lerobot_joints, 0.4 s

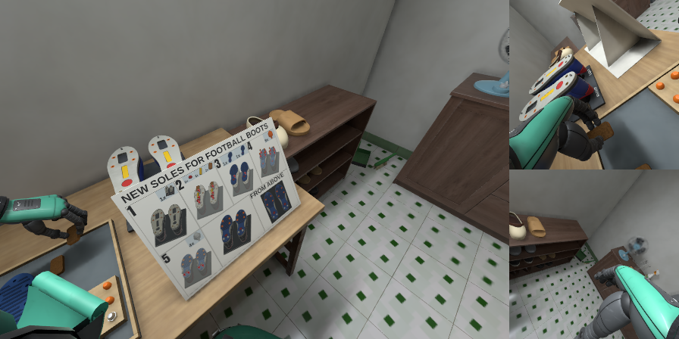R joints -2 128 36 88 117 -77 21, 480 -335 551, 0 0 -100, 100 0 0, 96, tips 15 -12 123, 21 106 124, 4 106 125, -13 107 122, -28 104 102. L joints 94 129 -111 97 127 -58 -84, 193 584 92, -2 2 -100, -83 56 2, 16, tips 15 -33 124, 24 -63 125, 6 -64 124, -10 -41 57, -22 -41 51. Torso joints 259. Base. Head 20 39. Camera 127 29 555, 66 27 -70, 34 -94 -4
{"right_j1.pos": -1.7, "right_j2.pos": 128.3, "right_j3.pos": 36.5, "right_j4.pos": 88.3, "right_j5.pos": 117.4, "right_j6.pos": -77.2, "right_j7.pos": 20.6, "right_grip.pos": 100, "right_thumb_x.pos": 14.9, "right_thumb_y.pos": -12.0, "right_thumb_z.pos": 123.1, "right_index_x.pos": 21.1, "right_index_y.pos": 105.6, "right_index_z.pos": 124.2, "right_middle_x.pos": 4.0, "right_middle_y.pos": 106.3, "right_middle_z.pos": 125.3, "right_ring_x.pos": -12.5, "right_ring_y.pos": 106.7, "right_ring_z.pos": 121.6, "right_little_x.pos": -28.1, "right_little_y.pos": 104.4, "right_little_z.pos": 102.2, "left_j1.pos": 94.2, "left_j2.pos": 129.1, "left_j3.pos": -110.5, "left_j4.pos": 96.9, "left_j5.pos": 127.2, "left_j6.pos": -58.4, "left_j7.pos": -84.2, "left_grip.pos": 16, "left_thumb_x.pos": 14.6, "left_thumb_y.pos": -32.8, "left_thumb_z.pos": 123.8, "left_index_x.pos": 23.5, "left_index_y.pos": -63.3, "left_index_z.pos": 124.6, "left_middle_x.pos": 6.0, "left_middle_y.pos": -63.8, "left_middle_z.pos": 124.4, "left_ring_x.pos": -10.0, "left_ring_y.pos": -41.3, "left_ring_z.pos": 56.7, "left_little_x.pos": -21.7, "left_little_y.pos": -41.3, "left_little_z.pos": 51.0, "t1.pos": 258.9, "forward.pos": 0.0, "left.pos": 0.0, "turn_left.pos": 0.0, "pan.pos": 20.0, "tilt.pos": 39.0}

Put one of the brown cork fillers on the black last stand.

{"right_j1.pos": -1.7, "right_j2.pos": 128.3, "right_j3.pos": 36.5, "right_j4.pos": 88.2, "right_j5.pos": 117.4, "right_j6.pos": -77.2, "right_j7.pos": 20.5, "right_grip.pos": 100, "right_thumb_x.pos": 14.9, "right_thumb_y.pos": -12.0, "right_thumb_z.pos": 123.1, "right_index_x.pos": 21.1, "right_index_y.pos": 105.6, "right_index_z.pos": 124.3, "right_middle_x.pos": 3.9, "right_middle_y.pos": 106.3, "right_middle_z.pos": 125.3, "right_ring_x.pos": -12.6, "right_ring_y.pos": 106.7, "right_ring_z.pos": 121.6, "right_little_x.pos": -28.2, "right_little_y.pos": 104.3, "right_little_z.pos": 102.2, "left_j1.pos": 91.4, "left_j2.pos": 120.2, "left_j3.pos": -98.4, "left_j4.pos": 96.3, "left_j5.pos": 125.9, "left_j6.pos": -62.0, "left_j7.pos": -71.7, "left_grip.pos": 1, "left_thumb_x.pos": 16.7, "left_thumb_y.pos": -45.8, "left_thumb_z.pos": 119.8, "left_index_x.pos": 22.7, "left_index_y.pos": -57.9, "left_index_z.pos": 122.9, "left_middle_x.pos": 5.8, "left_middle_y.pos": -58.3, "left_middle_z.pos": 122.5, "left_ring_x.pos": -10.0, "left_ring_y.pos": -43.3, "left_ring_z.pos": 55.7, "left_little_x.pos": -21.4, "left_little_y.pos": -41.5, "left_little_z.pos": 50.7, "t1.pos": 258.9, "forward.pos": 0.0, "left.pos": 0.0, "turn_left.pos": 0.0, "pan.pos": 20.0, "tilt.pos": 39.0}
